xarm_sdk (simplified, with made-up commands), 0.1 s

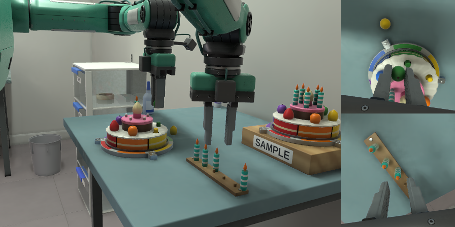R 533 -337 76, 0 0 -100, 95 -31 0, 27. L 487 -102 100, 0 0 -100, 2 -100 -1, 20. Camera 248 -854 260, 33 91 -23, 94 -34 3
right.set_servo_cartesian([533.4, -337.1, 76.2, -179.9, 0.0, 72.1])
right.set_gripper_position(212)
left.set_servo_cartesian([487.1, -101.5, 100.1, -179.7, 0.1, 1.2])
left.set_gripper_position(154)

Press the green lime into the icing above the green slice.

right.set_servo_cartesian([533.3, -336.3, 76.8, -179.9, 0.0, 72.1])
left.set_servo_cartesian([484.8, -120.7, 88.1, -180.1, -0.2, 1.2])
left.set_gripper_position(3)
